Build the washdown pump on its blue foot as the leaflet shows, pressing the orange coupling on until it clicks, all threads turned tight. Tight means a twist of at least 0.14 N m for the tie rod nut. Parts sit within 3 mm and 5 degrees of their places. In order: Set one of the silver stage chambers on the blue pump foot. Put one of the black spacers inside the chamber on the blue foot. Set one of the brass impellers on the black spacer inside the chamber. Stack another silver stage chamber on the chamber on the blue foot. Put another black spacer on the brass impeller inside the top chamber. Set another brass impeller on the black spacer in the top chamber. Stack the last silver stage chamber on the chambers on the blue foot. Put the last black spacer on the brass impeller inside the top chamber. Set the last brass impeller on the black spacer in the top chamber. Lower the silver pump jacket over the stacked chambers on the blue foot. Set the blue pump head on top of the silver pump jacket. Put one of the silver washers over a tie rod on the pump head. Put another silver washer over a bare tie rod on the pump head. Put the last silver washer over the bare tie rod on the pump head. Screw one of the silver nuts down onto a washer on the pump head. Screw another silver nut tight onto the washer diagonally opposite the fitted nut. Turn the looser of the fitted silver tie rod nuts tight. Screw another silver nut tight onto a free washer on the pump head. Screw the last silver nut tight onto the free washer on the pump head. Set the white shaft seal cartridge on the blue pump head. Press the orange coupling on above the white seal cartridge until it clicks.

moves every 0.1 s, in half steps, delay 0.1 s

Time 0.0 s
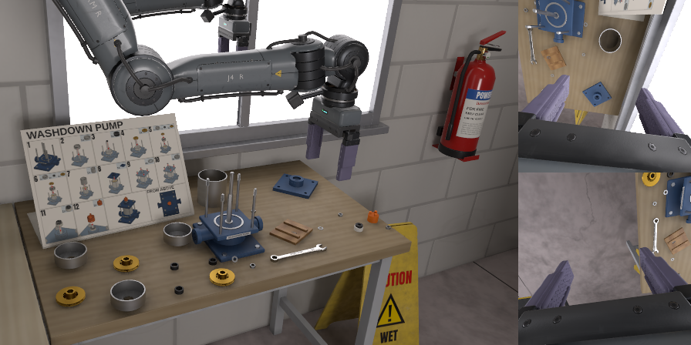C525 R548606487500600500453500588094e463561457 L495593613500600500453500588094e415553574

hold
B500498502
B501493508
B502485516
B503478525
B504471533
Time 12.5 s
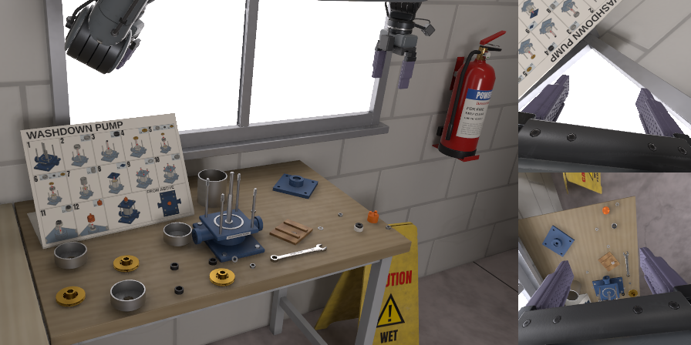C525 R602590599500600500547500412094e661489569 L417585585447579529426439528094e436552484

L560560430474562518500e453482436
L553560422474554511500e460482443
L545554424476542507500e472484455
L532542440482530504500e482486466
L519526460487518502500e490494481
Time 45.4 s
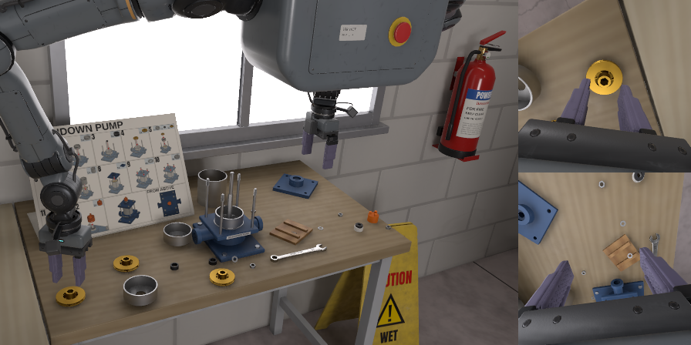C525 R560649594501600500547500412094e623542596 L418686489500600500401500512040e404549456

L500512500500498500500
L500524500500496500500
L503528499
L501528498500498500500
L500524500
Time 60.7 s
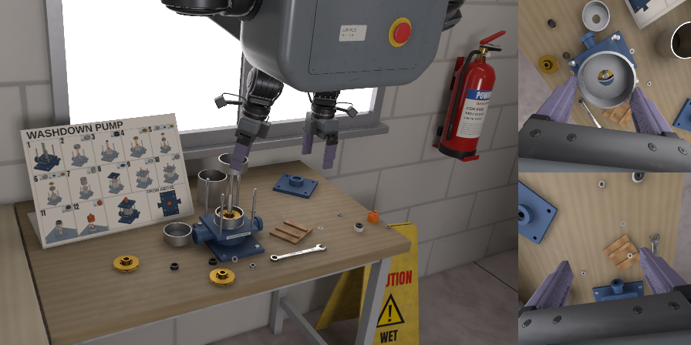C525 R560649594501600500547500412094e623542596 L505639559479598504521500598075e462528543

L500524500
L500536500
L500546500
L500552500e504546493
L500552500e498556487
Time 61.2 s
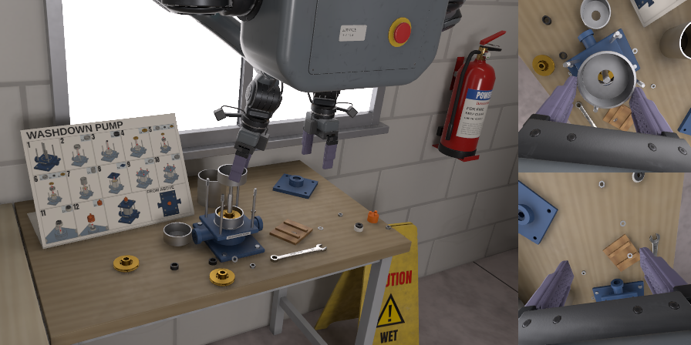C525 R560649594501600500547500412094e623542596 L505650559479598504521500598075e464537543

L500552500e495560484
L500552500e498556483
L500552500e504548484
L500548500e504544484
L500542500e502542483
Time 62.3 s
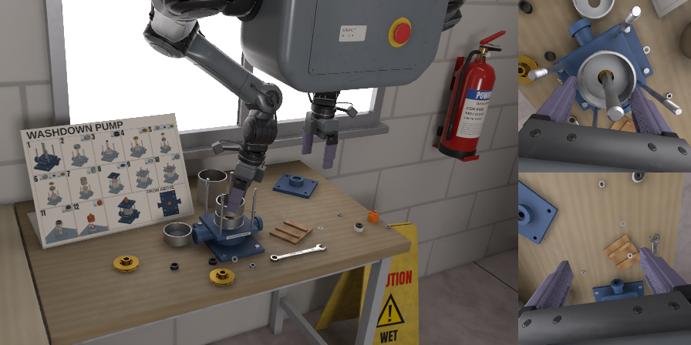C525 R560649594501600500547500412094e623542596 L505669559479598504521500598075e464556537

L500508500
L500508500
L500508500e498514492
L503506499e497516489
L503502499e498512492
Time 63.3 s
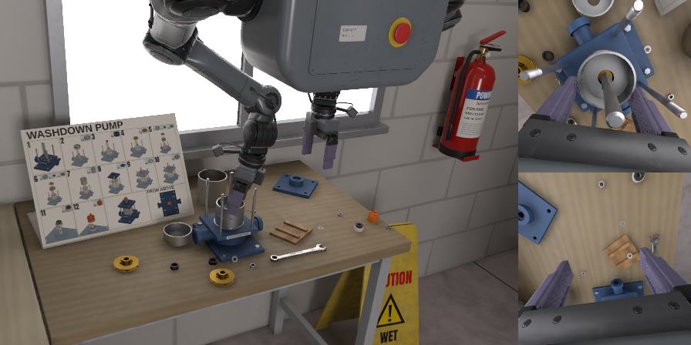C525 R560649594501600500547500412094e623542596 L505671559479598504521500598075e464559535

L496500495
L500500496
L505500496
L505500498
L506500501
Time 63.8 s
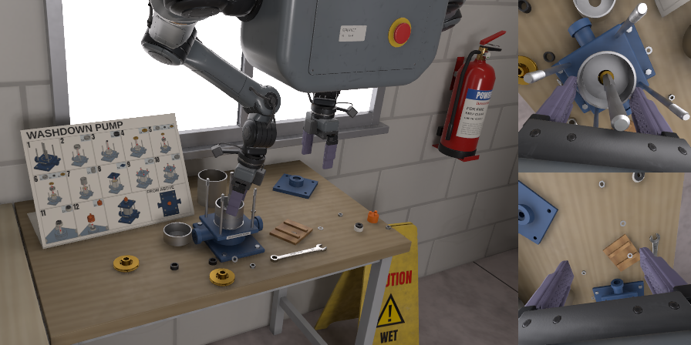C525 R560649594501600500547500412094e623542596 L505671559479598505521500598075e464559535

L501500503
L498500504
hold
hold
hold
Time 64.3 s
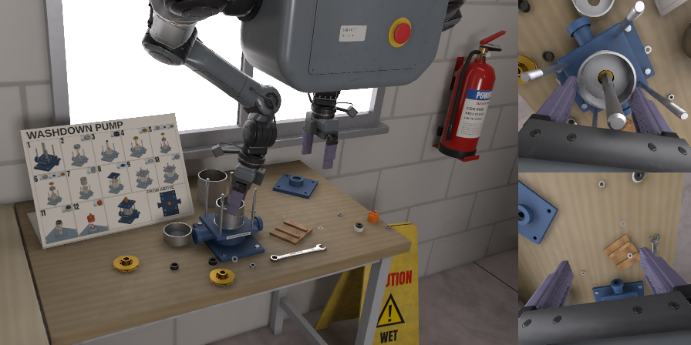C525 R560649594501600500547500412094e623542596 L505671559479598504521500598075e464559535

hold
hold
hold
hold
L500500500500500500510
L500500500500500500508
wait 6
L500482500
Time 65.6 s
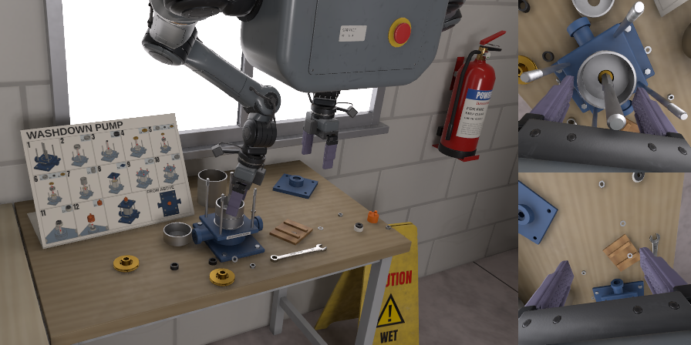C525 R560649594501600500547500412094e623542596 L505671559479598504521500598083e464559535

L498460499
L497436501
L498416499e474448515
L494404494e478422524
L485404485498498499460e480402525
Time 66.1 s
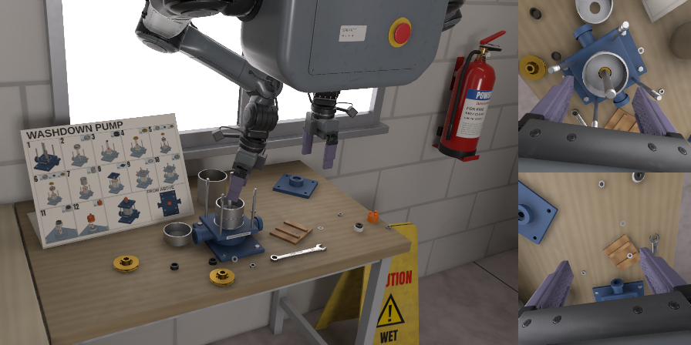C525 R560649594501600500547500412094e623542596 L505655559480598505521499598083e458547538

L469424470499488497460e467400514
L455448453498478495460e445434493
L442486439498472492500e425480471
L436518434498470490500e413506456
L439540436498470490500e417534444
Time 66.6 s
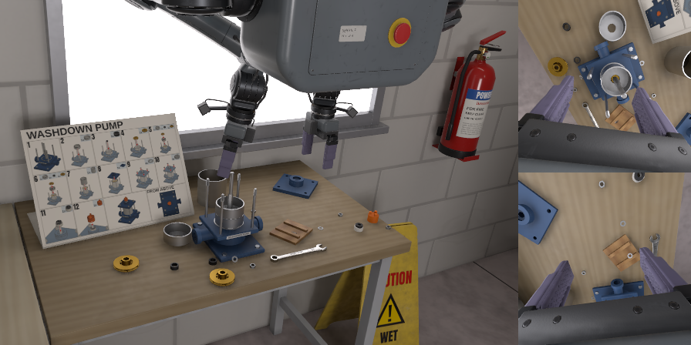C525 R560649594501600500547500412094e623542596 L495640549483599502507499600083e446533537

L447556442500470491466e423552436
L451568447502470492500e433552435
L453574452503468490500e442544435
L457576457503466490500
L460578460503468490500e455550426
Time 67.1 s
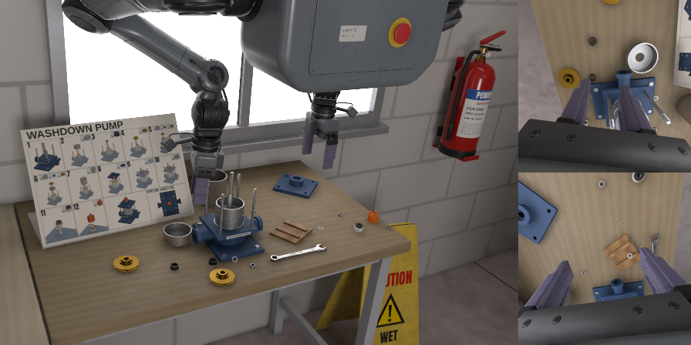C525 R560649594501600500547500412094e623542596 L479658532493600499474499596040e424547517

L468576467503470490500e463548428
L472572472503472490500e475552428
L476576476503484495500e489554440
L480578478501494498500
L490564490
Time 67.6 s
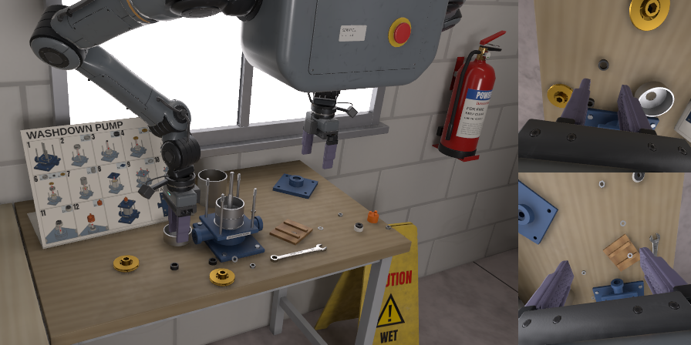C525 R560649594501600500547500412094e623542596 L471680524500600500453500588040e419561501

L496542498
L500520500
hold
hold
hold
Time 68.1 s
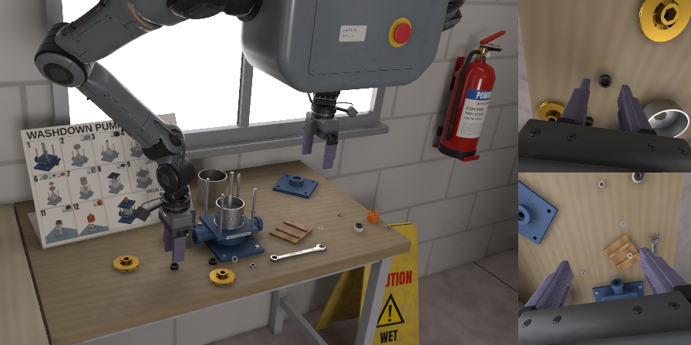C525 R560649594501600500547500412094e623542596 L470688523500600500452500588040e421564500

L499512502
L499524502e510518494
L500530500e511524488
L500528500500502500500e511524488
L500524500
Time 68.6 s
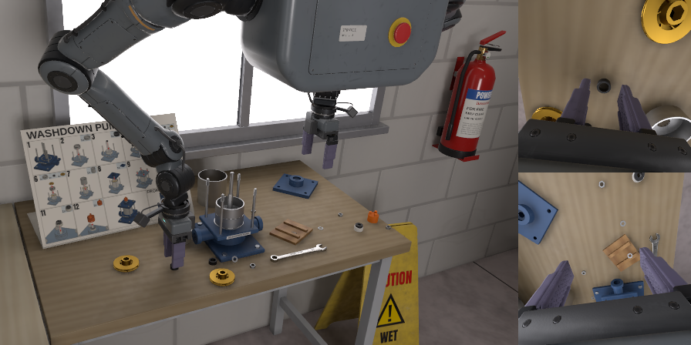C525 R560649594501600500547500412094e623542596 L470694523500600500453500588040e424569498

L500518500
L500512500
hold
L500500500
L500498500500500500475
hold
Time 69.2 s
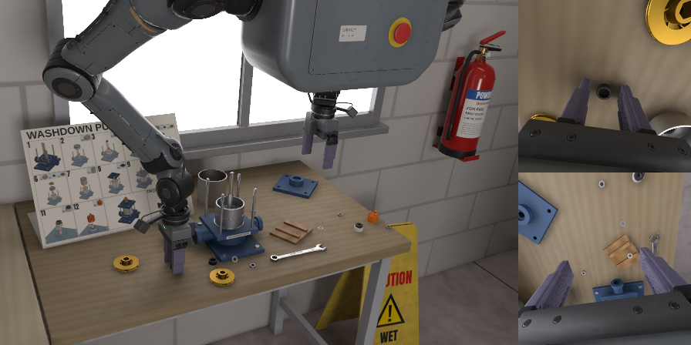C525 R560649594501600500547500412094e623542596 L470696523500600500453500588040e425570498

hold
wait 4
L500500500500500500494
hold
hold
L500484500
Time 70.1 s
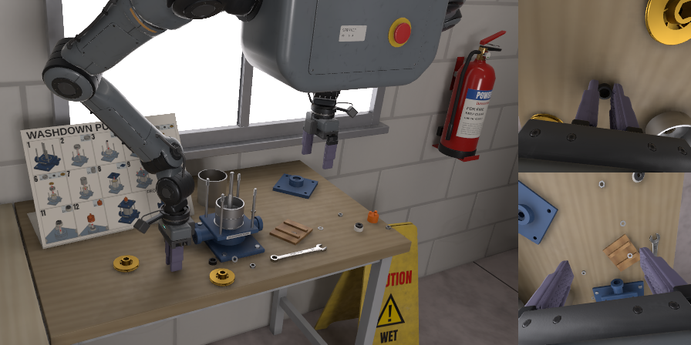C525 R560649594501600500547500412094e623542596 L470696523500600500453500588020e425570498

L500464500
L503438506
L510420512
L516412520e481458515
L521410525e489458526
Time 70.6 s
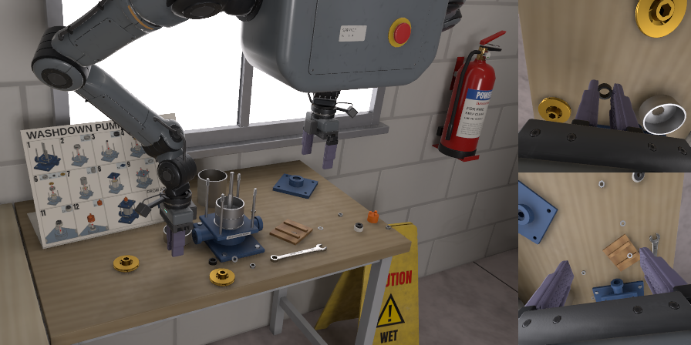C525 R560649594501600500547500412094e623542596 L471683524500600500453500588020e420564497

L528412533e498464533
L532416538e506468540
L536418542
L539422546
L543430550
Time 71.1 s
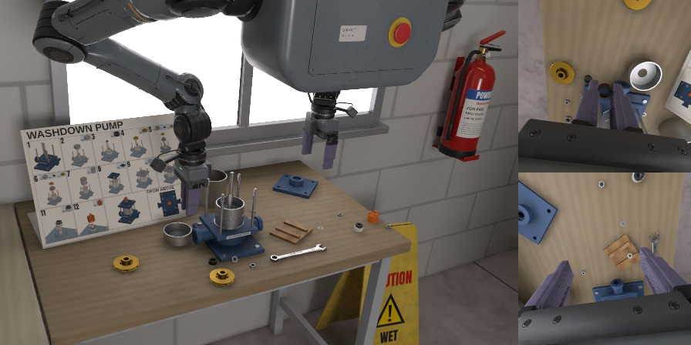C525 R560649594501600500547500412094e623542596 L480657535500600500453500588020e420553509

L548436555
L553446562e547470566
L555458566e558458574
L557474567e562466567
L553488562
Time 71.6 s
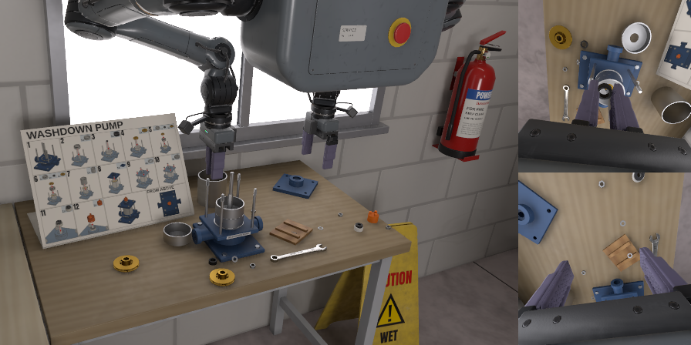C525 R560649594501600500547500412094e623542596 L494642551500600500453500588020e434544526

L539502546
L523510526
L508510511
hold
hold
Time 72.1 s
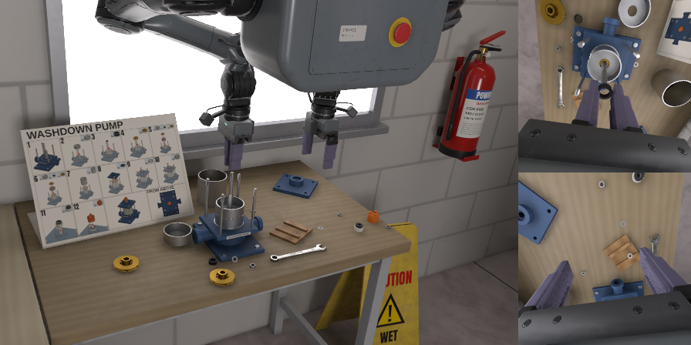C525 R560649594501600500547500412094e623542596 L501643560500600500453500588020e441545531

L500500500
L500502500
L501512498
L499522497
L501536498
L500546500
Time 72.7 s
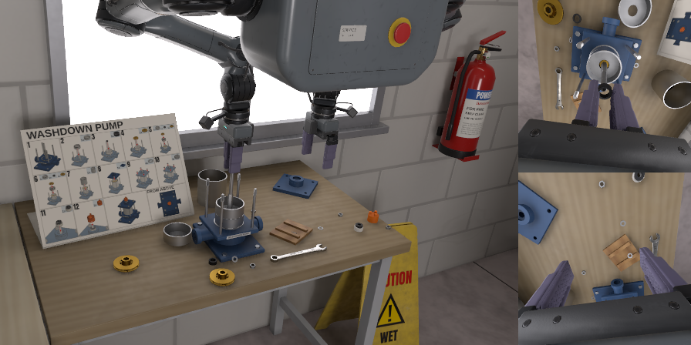C525 R560649594501600500547500412094e623542596 L501647560500600500453500588020e442548530

L500552500
L500550500
L500540500
L500532500
L500530500
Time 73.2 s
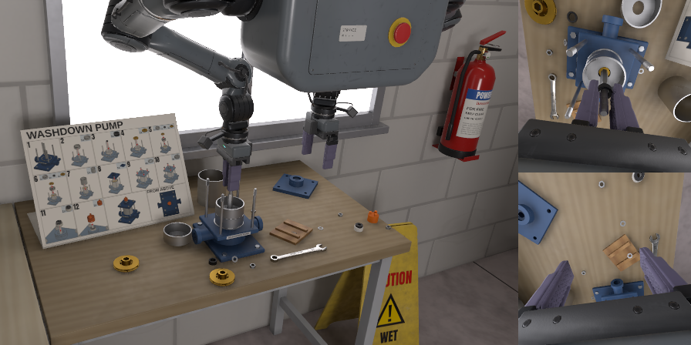C525 R560649594501600500547500412094e623542596 L501659560500600500453500588020e445555529

L500530500e511510501
L500530500
L500526500500500500510
L500514500500500500508
L500504500
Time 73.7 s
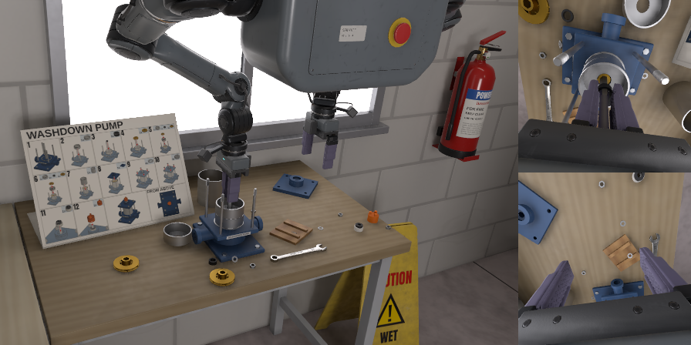C525 R560649594501600500547500412094e623542596 L501667560500600500453500588020e447558529

hold
hold
hold
hold
hold
L500480500
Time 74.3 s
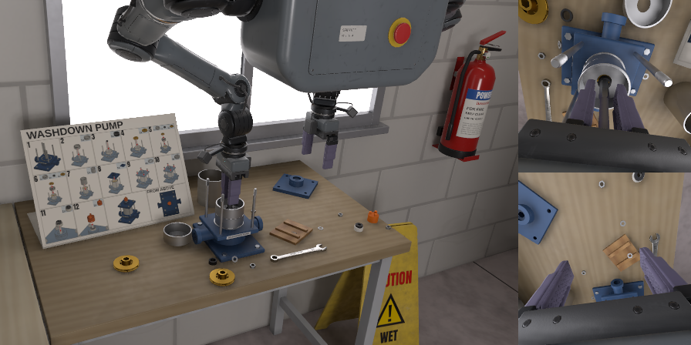C525 R560649594501600500547500412094e623542596 L501667560500600500453500588028e447558529

L498458499
L489434494
L476420485500500500512
L450432471e438454480
L428460457e427462463
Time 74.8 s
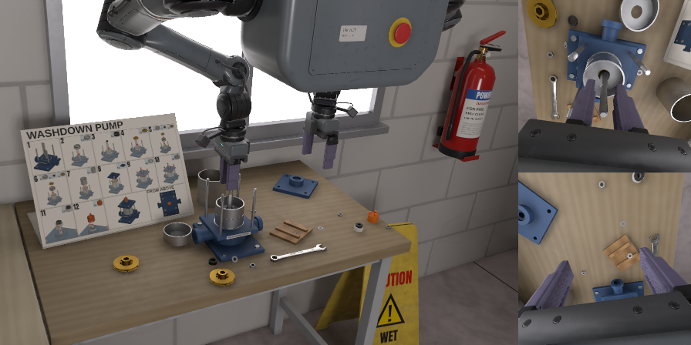C525 R560649594501600500547500412094e623542596 L497652558500600501453500588028e436548527

L416494449
L413520447
L415532448500502500500
L415536448
L414536449e450496432
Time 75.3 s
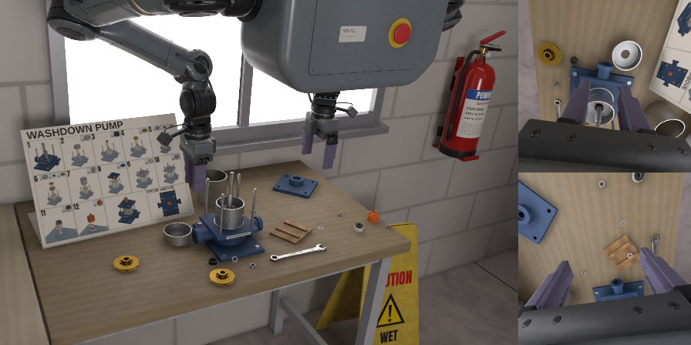C525 R560649594501600500547500412094e623542596 L474654544500600500454500589040e418547509

L415538448e456494433
L415538450500502500500
L418544449
L423554454
L431564459
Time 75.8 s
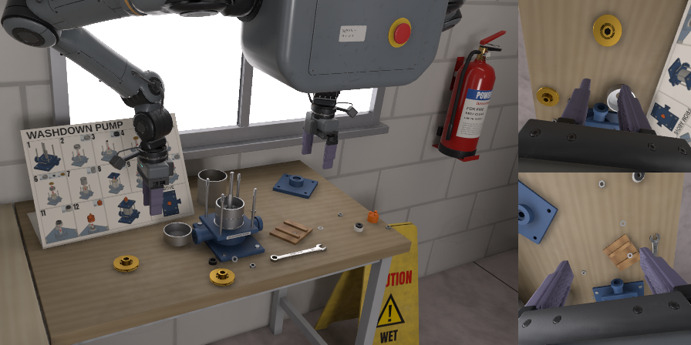C525 R560649594501600500547500412094e623542596 L451665529500600500455500589040e408547491

L448576470e503526481
L466580479e512538490
L484564492e516544488
L496544495e514534491
L498522499
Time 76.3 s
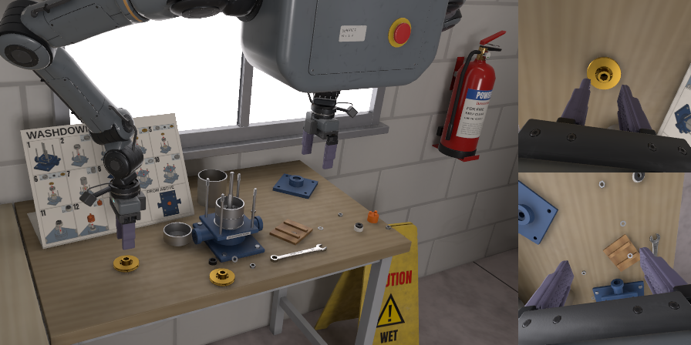C525 R560649594501600500547500412094e623542596 L441684523500600500455500589040e410556487

L499506502
hold
hold
L500512500
L500526500
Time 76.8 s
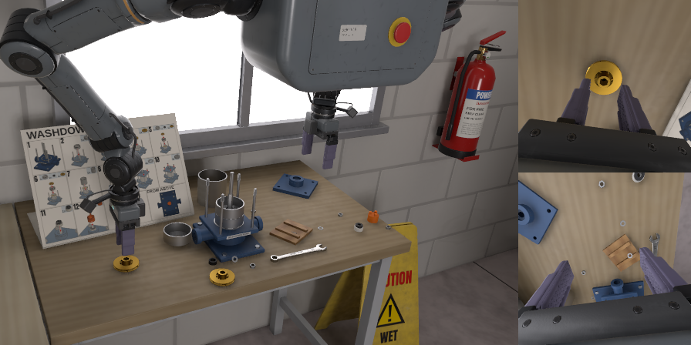C525 R560649594501600500547500412094e623542596 L440686523500600500455500589040e411557487

L503532499
L503528499500498500500
L500524500
L500520500
L500512500
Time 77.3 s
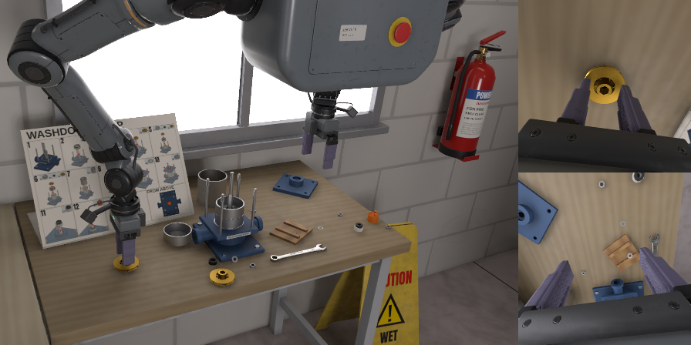C525 R560649594501600500547500412094e623542596 L441693523500600500454500589040e415562489

hold
hold
L500498500500500500472
hold
hold
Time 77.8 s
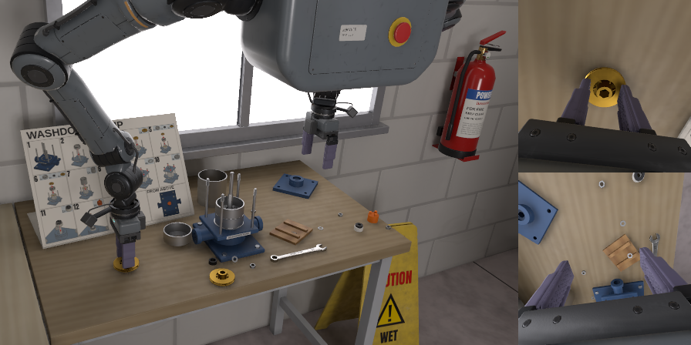C525 R560649594501600500547500412094e623542596 L441694523500600500454500589040e415563489

hold
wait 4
L500500500500500500493
hold
hold
L500484500
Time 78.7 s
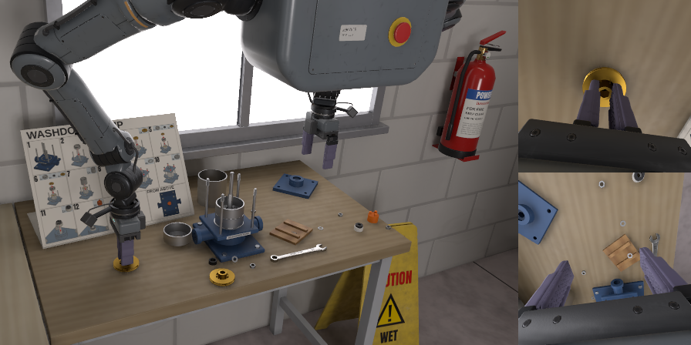C525 R560649594501600500547500412094e623542596 L441694523500600500454500589017e415563489

L502464501
L508440506
L520424513e478458499
L533420522498504499500e483458511
L544422528498508499500e492466523
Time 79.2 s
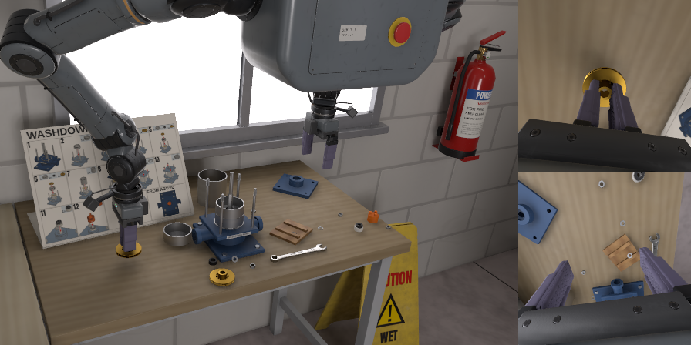C525 R560649594501600500547500412094e623542596 L444680525500600500454500589017e410554488

L556430532500514500500
L563436538500522500500
L567442540500522500500
L569446541500518500500
L570448542498516499500e530486563
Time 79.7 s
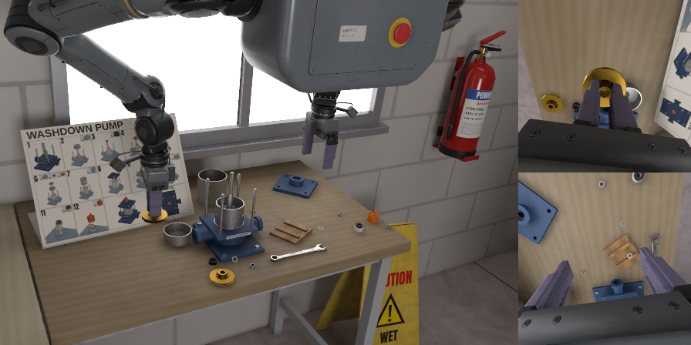C525 R560649594501600500547500412094e623542596 L460662535500600501469499595017e412549499

L570446542498516499500e534480568
L569446544500518500500
L570446542500518500500
L570446542500516500500
L570448542500518500500
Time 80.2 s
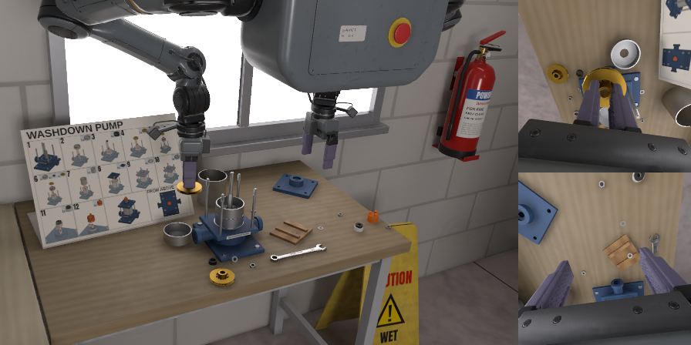C525 R560649594501600500547500412094e623542596 L479647547500600500485500599017e423544517

L569452541500522500500
L569460541500524500500
L565480539500518500500e559488550
L560500537500508500500e559498543
L538518523
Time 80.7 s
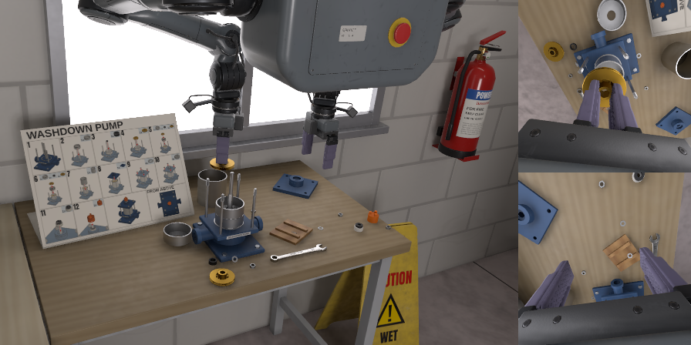C525 R560649594501600500547500412094e623542596 L498637558500600500503500600017e438540531

L514526508
L502518501
hold
L500500500
hold
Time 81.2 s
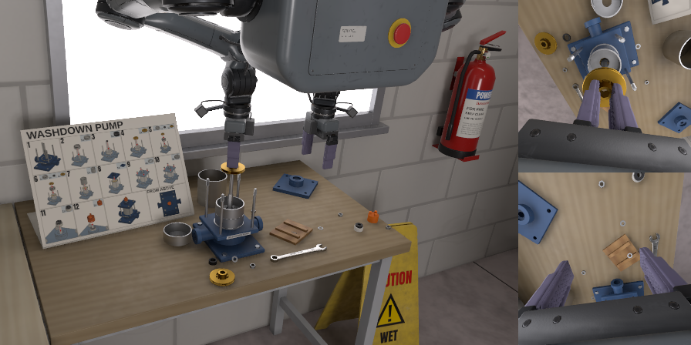C525 R560649594501600500547500412094e623542596 L501641560500600500503500600017e441543532

L498502499
L498510499
L498522499
L500536500
L500546500
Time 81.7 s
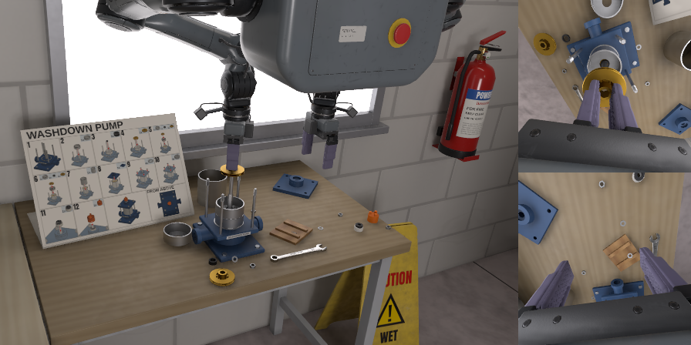C525 R560649594501600500547500412094e623542596 L501645560500600500503500600017e442546531

L500548500
L500546500
L500538500
L500528500
L500518500
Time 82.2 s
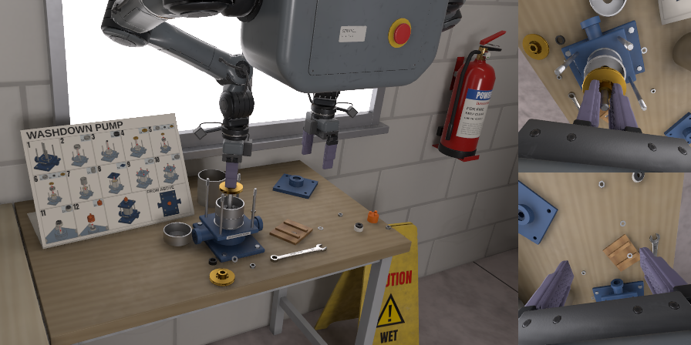C525 R560649594501600500547500412094e623542596 L501657560500600500503500600017e444552530

L500512500
L500506500
hold
hold
L499508502
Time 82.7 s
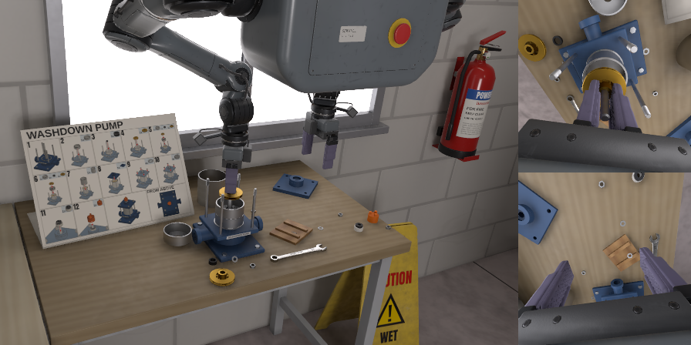C525 R560649594501600500547500412094e623542596 L501659560500600500503500600017e445553530

L500518500
L500524500
L500526500
L500524500
L500520500500500500511
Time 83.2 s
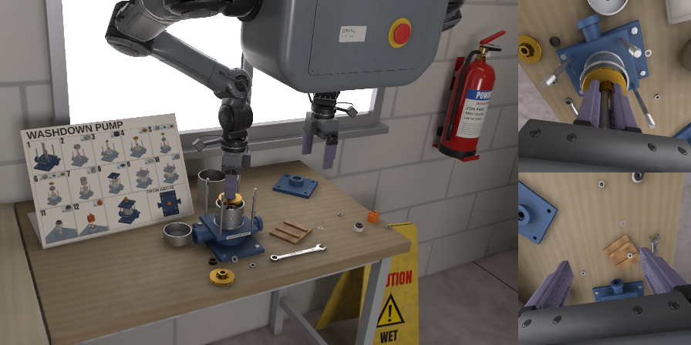C525 R560649594501600500547500412094e623542596 L501665560500600500503500600017e447557529

hold
L501502498
hold
L500500500
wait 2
L500482500e495484504
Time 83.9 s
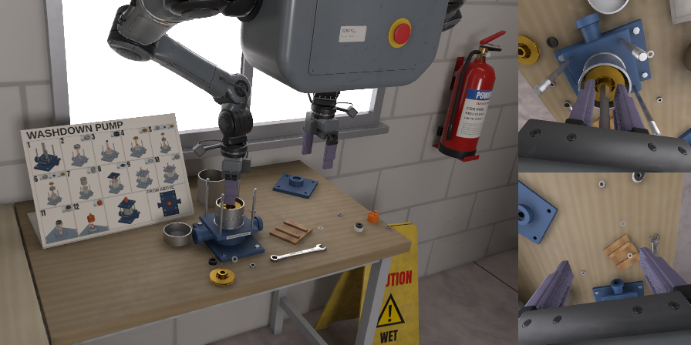C525 R560649594501600500547500412094e623542596 L501667560500600500503500600028e447557529

L500460500e487472507
L495434502e477462506
L491416500500500500540e469452504
L478408499500494500540
L459414496500488500540
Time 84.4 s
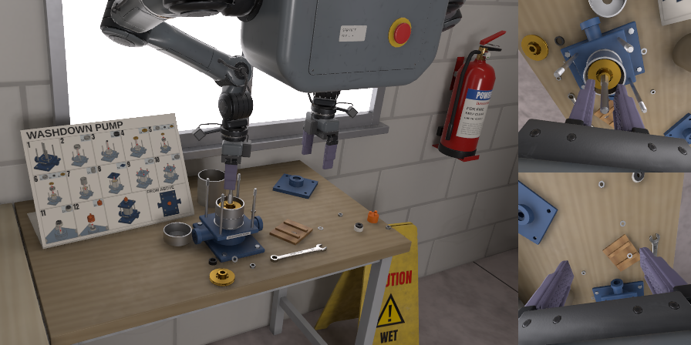C525 R560649594501600500547500412094e623542596 L500651560500600500502500600028e440546530

L434448492500478500540
L417488490498470499540
L420528489498466499540
L430556492500466500500
L441576491500466500500e483534468
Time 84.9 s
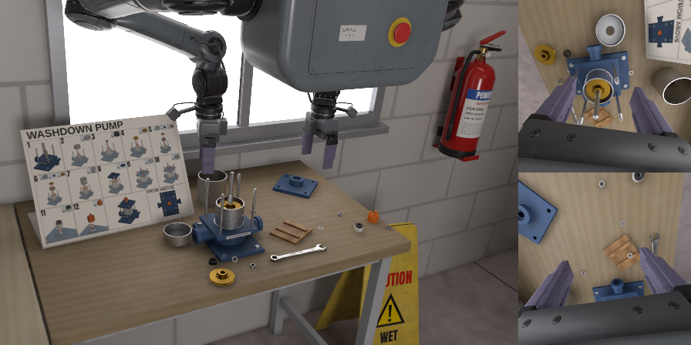C525 R560649594501600500547500412094e623542596 L481646558500600500477500597090e426545519

L447584492499466502500
L457588495500472500500
L468590496500480500500
L477590497502488501500
L488584498
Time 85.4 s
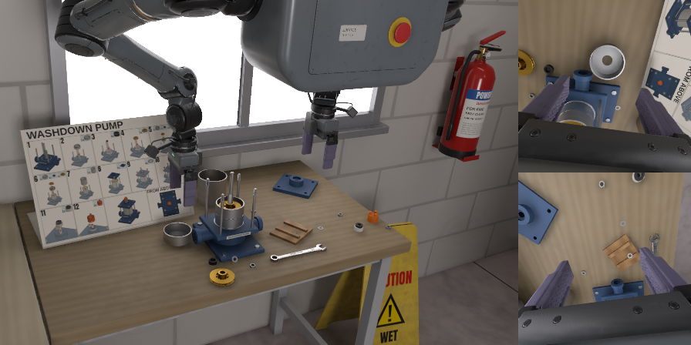C525 R560649594501600500547500412094e623542596 L469667556500600499454501589094e426555514

L494566499e525530504
L497544501e520518506
L499520502
hold
hold
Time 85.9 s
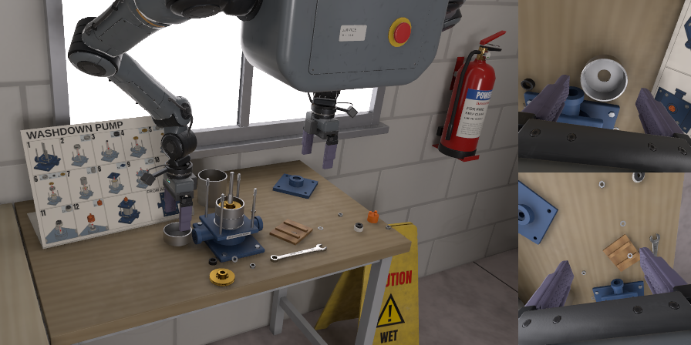C525 R560649594501600500547500412094e623542596 L468683556500600500453500588094e432563514

hold
L499512502
L499526502
L503530499
L502528501
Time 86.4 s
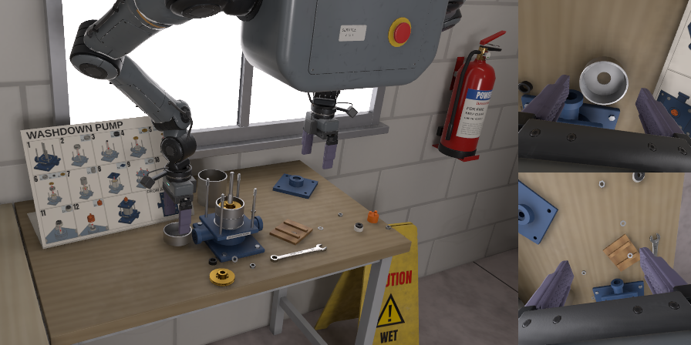C525 R560649594501600500547500412094e623542596 L467686556500600500453500588094e433564514

L500526500
L499520502
L502512501
hold
hold
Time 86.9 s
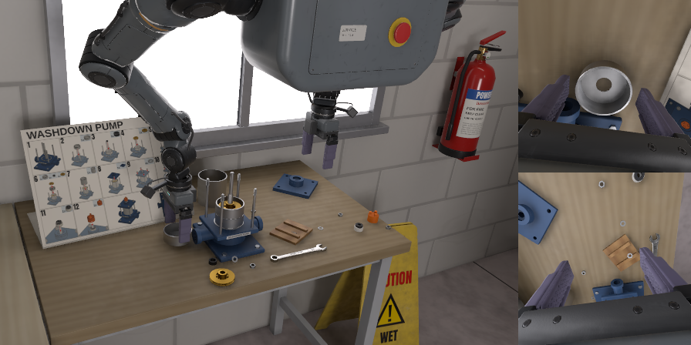C525 R560649594501600500547500412094e623542596 L468692556500600500453500588094e437568514

L498498499500500500478
hold
hold
hold
hold
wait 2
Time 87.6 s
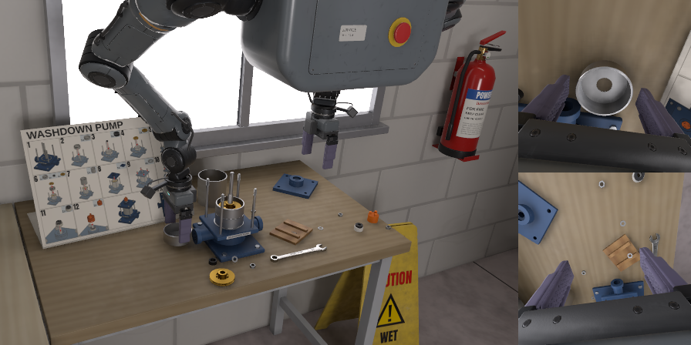C525 R560649594501600500547500412094e623542596 L468691556500600500453500588094e436568514

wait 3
L500500500500500500496
hold
hold
L500484500
L500462500
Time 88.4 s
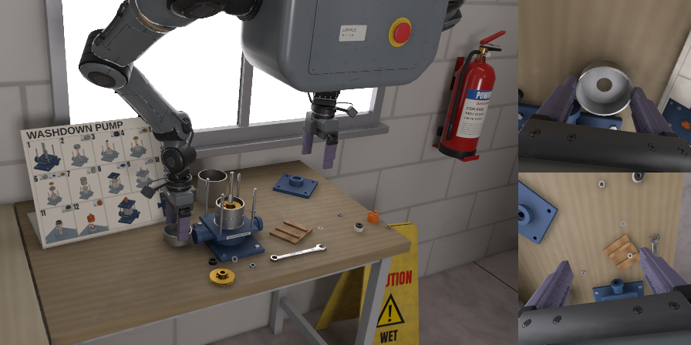C525 R560649594501600500547500412094e623542596 L468690556500600500453500588075e436567514

L499436502
L499418502e461452502
L499406502
L502402501
L509402500
